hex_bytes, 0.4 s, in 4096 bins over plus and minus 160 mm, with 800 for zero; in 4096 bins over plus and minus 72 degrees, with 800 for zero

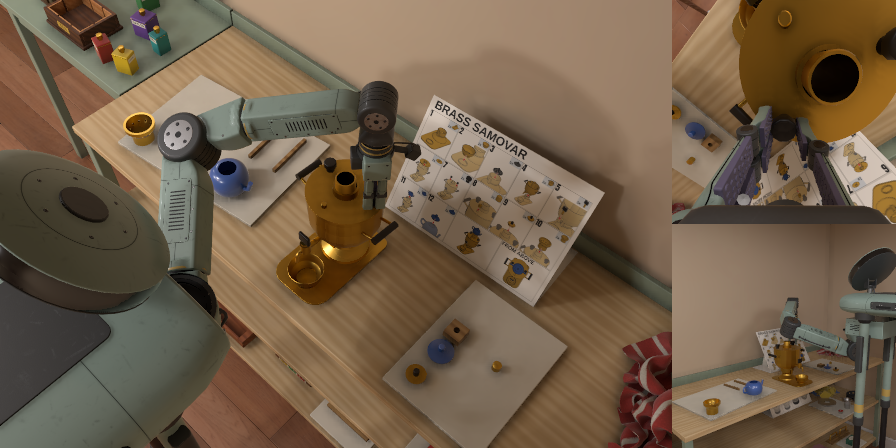R 66 1076 845, 0 100 0, -7 0 100, 25. Base. Camera 1311, -1 81 58, 100 1 0

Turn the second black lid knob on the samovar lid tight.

7FC8058098027F7CE7FF1800800800
